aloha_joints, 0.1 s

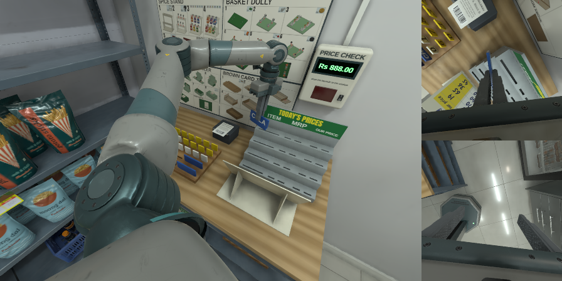R joints -14 130 20 119 -55 74 -144, 457 -391 351, 0 0 -100, 0 -100 0, 128. L joints 112 60 -111 87 -79 89 114, 620 481 241, 0 0 -100, 100 -3 0, 5. Torso joints 766. Base. Head 57 41. Camera 100 72 640, 41 64 -65, 84 -54 0
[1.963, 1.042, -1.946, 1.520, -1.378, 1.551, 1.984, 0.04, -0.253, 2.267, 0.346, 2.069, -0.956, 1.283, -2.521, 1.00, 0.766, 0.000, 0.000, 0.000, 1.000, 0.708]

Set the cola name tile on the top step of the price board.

[1.956, 0.964, -1.955, 1.435, -1.349, 1.533, 2.189, 0.00, -0.250, 2.267, 0.347, 2.069, -0.954, 1.286, -2.522, 1.00, 0.765, 0.000, 0.000, 0.000, 1.000, 0.708]
